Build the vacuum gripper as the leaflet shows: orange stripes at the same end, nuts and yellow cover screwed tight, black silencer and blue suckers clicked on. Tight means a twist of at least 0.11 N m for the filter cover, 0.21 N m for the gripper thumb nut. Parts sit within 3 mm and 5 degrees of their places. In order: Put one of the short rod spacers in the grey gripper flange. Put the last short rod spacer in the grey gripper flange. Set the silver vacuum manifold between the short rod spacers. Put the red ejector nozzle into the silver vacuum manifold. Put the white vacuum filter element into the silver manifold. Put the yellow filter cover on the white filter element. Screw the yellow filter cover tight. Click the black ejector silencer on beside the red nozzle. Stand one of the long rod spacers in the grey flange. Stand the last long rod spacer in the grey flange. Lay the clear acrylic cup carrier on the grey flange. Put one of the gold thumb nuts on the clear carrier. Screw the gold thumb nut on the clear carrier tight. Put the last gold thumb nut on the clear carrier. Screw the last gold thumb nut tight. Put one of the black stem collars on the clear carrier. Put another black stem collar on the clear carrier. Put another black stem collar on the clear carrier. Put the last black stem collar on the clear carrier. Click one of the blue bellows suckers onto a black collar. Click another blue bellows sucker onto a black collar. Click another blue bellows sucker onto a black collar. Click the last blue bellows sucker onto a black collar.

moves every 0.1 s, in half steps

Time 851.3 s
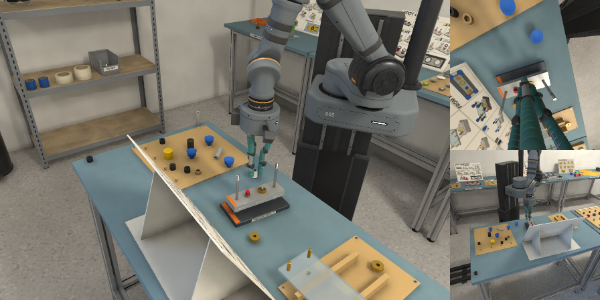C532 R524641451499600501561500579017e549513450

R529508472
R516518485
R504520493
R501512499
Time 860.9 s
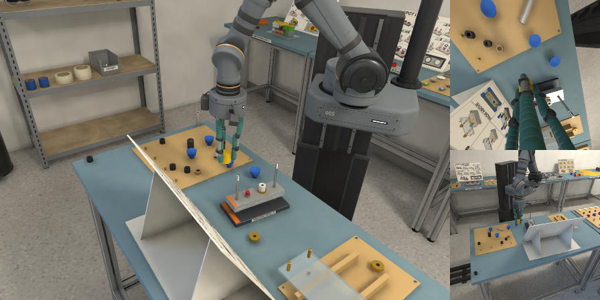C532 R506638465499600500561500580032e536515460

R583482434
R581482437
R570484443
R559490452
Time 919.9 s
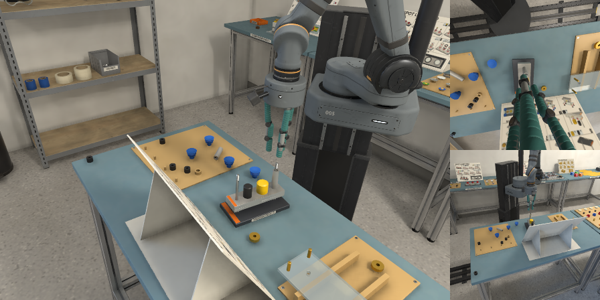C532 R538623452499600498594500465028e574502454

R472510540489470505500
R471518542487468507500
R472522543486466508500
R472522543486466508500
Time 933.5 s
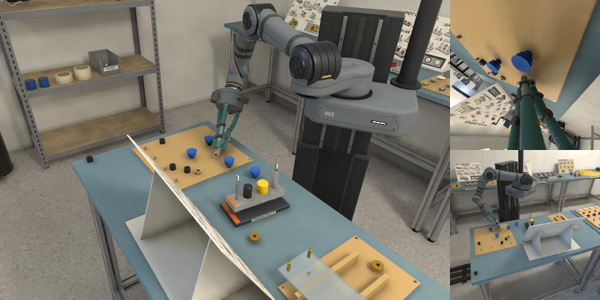C532 R500657512478572434521569569020e529555531

R502444490523496498500
R503448480524496499500
R505458465525496501500
R508466451528496498500
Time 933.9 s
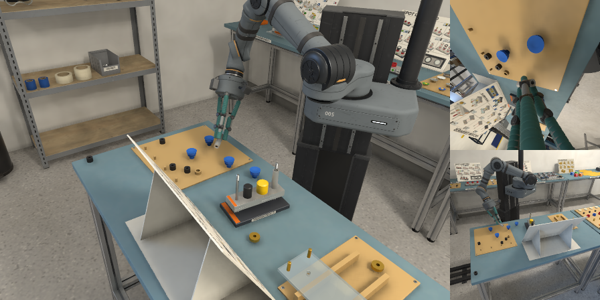C532 R500646508479583449519555581020e533537515

R508468437533496496500
R509468428535494496500
R511468425537494498500
R513468427537494498500
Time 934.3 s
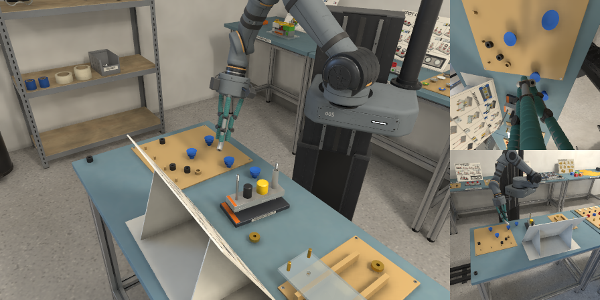C532 R502640495482593469518534592020e540522490

R513468427535494496500
R513468427535494494500
R511472434533494494500
R507474441528496495500
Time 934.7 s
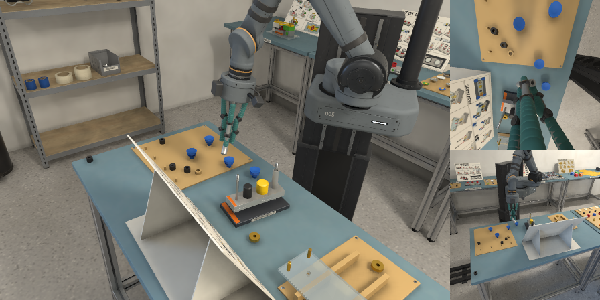C532 R505633480485599495514507599020e546510467

R507474441528496495500
R510472435533496494500
R511468431535496494500
R511466431537496495500
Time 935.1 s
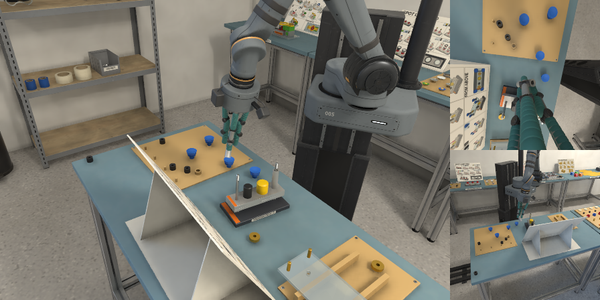C532 R507626464490597520509480598020e552509450

R510466429537496495500
R511466428538496494500
R511466428538496491500
R511468428537496492500
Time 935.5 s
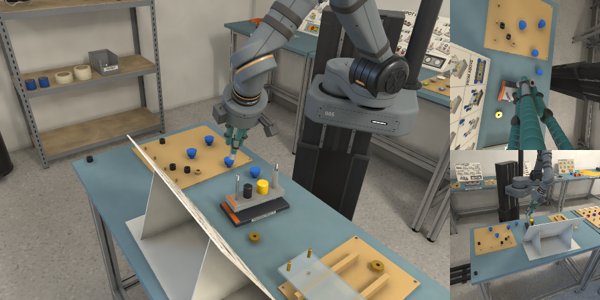C532 R509618448493588547503453588020e553513432

R511472431534498492500
R511480442528498492500
R509494458523498492500
R508514473519500493500
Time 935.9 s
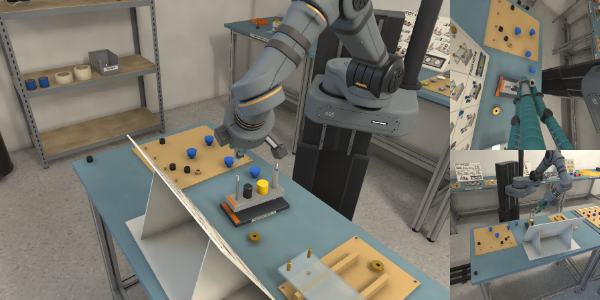C532 R511613435495576565499435576020e550521417

R505526485514500495500
R502528493
R501522499
R501512501
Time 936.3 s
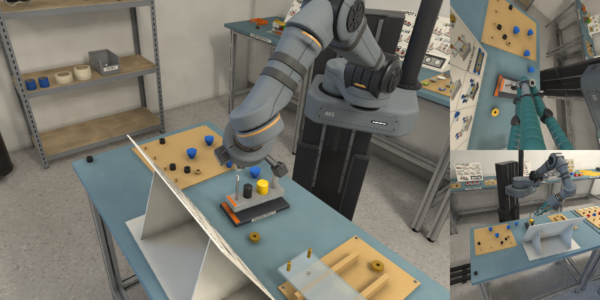C532 R511619433497572570497430571020e547528411

hold
hold
hold
hold
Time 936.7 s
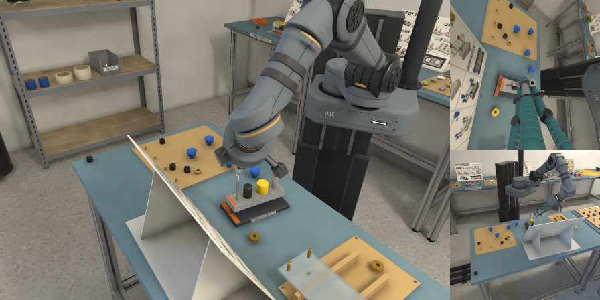C532 R511619433497572569497431572020e547528411

hold
hold
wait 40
R499506501
R497512503
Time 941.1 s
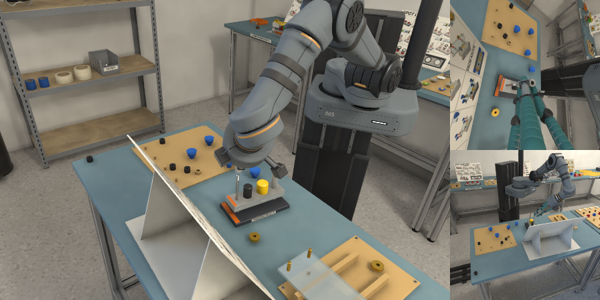C532 R511620433497572569497430572020e547528411

R497518503
R499520501
R500518500
R500514500
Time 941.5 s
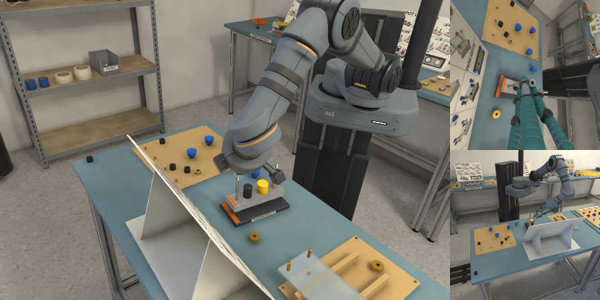C532 R511624433497572570497430572020e546531410

R500508500
hold
hold
hold
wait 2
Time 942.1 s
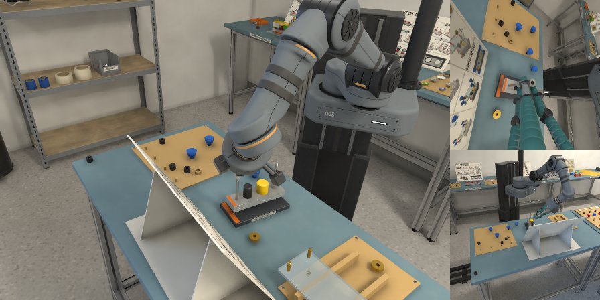C532 R511625433497572569497431572020e545531410

R500508500
R500522500
R500542500e496534490
R500558500
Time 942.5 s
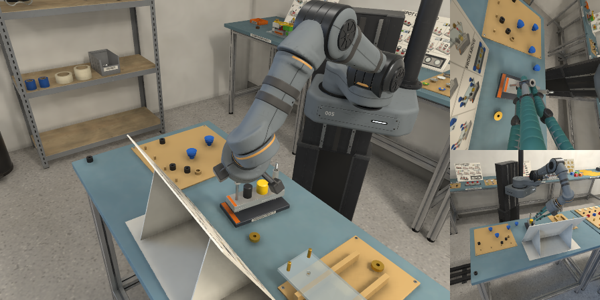C532 R511631433498572570497430572020e545535409

R500566500
R500564500
R500548500
R500528500
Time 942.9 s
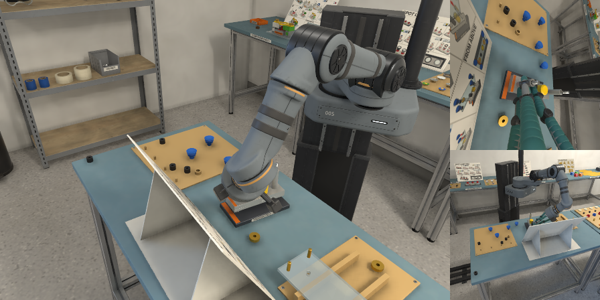C532 R511643433497571570497430571020e542545406

R500512500
hold
hold
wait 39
R499500501500500500510
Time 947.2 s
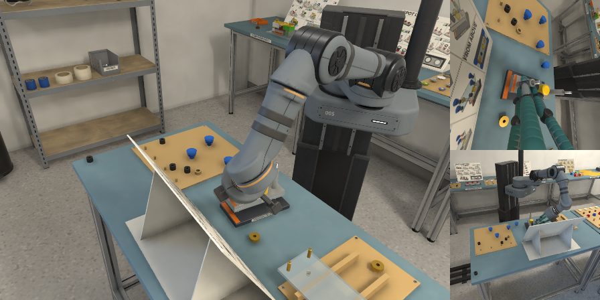C532 R511644433497572569497431572020e542545406

hold
hold
hold
hold
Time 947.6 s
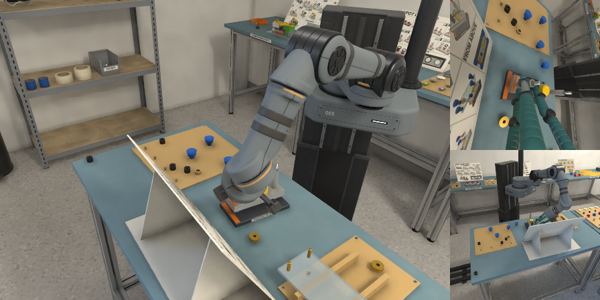C532 R511644433497572569497431572030e542545406

R501492499
R501480499
R500460500
R500440500
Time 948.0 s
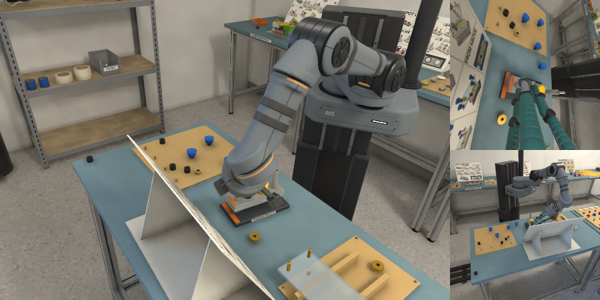C532 R511638433497572569497431572030e543542407

R500432500
R501434499
R507450490497502500500
R515470480494504503540
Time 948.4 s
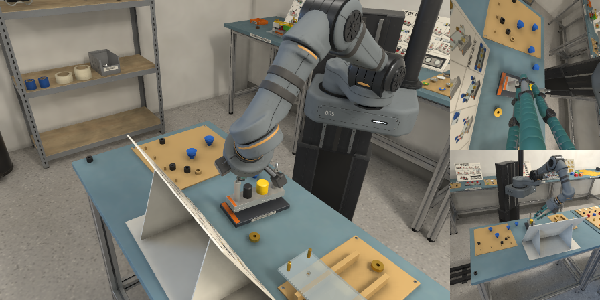C532 R512625432497574567498433574030e546532410

R526494467490508504540
R536514451483510505540
R545528437476512507540
R554536426470516509540
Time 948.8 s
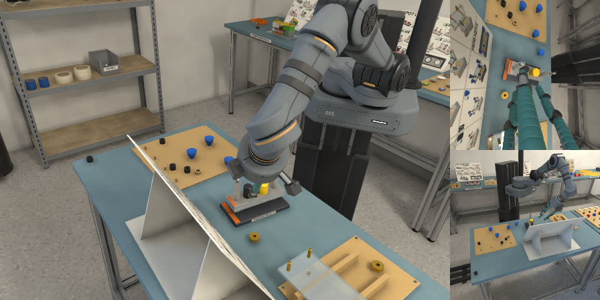C532 R519628422498581559505442581053e553529409

R560540421467516509540
R560540418466516508540
R558540416467518506540
R558540416467520506540
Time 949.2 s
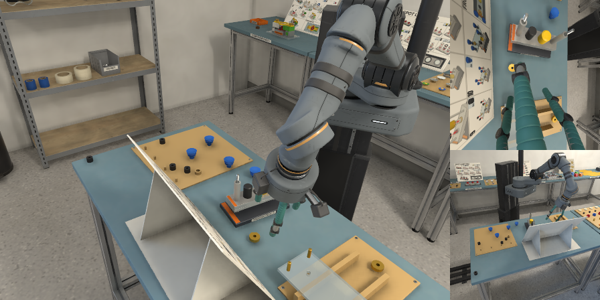C532 R533638402498593536522466591093e562529408

R560540418466520505540
R560538418466518502500
R557536421467518501500e538510502
R551536426467518501500e537518504
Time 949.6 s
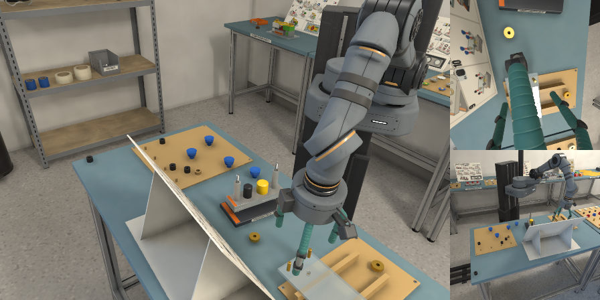C532 R544645386500599516534485593124e571531407

R541536441473516501500e527516502
R529538458479512501500
R515536478486506500500
R504528490
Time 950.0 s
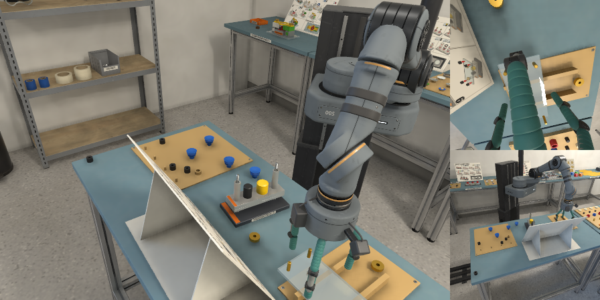C532 R551653377499600501543500590128e575535407

R501516499
hold
R500500500
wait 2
R499506501
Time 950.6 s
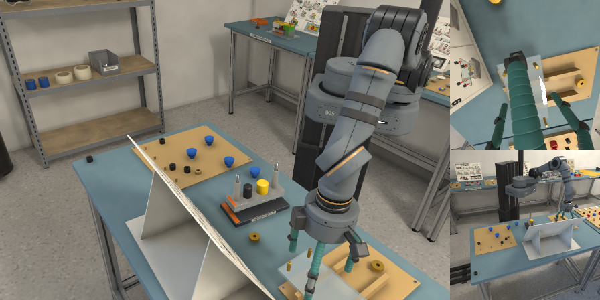C532 R551655376500600500543500590128e574536406

R496512501
R496522501
R496528501
R497524500
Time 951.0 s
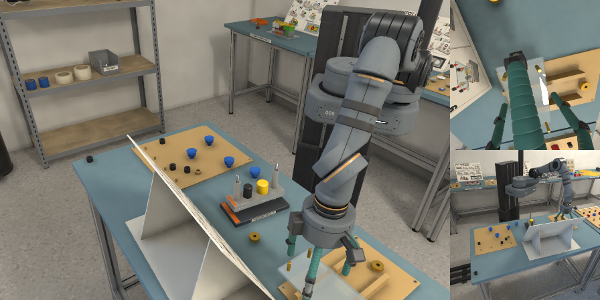C532 R550660377500600500543500590128e573539405

R500516500
R500508500
hold
hold
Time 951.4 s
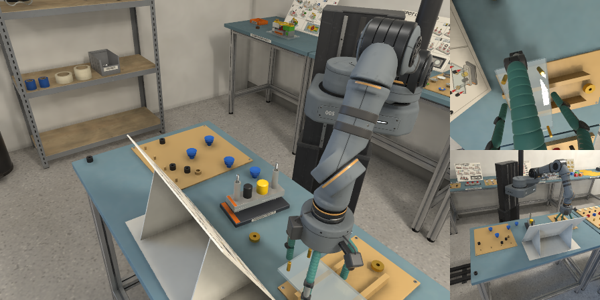C532 R550662377500600500543500590128e572541404

R500500500500500500478
hold
hold
hold
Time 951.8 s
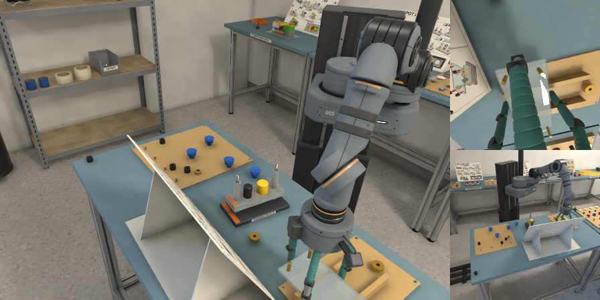C532 R550662377500600500543500590118e572541404

hold
hold
hold
hold
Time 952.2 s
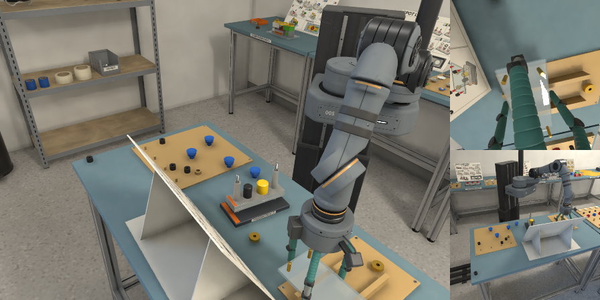C532 R550662377500600500543500590117e572541404

hold
hold
R501490501
R500480506
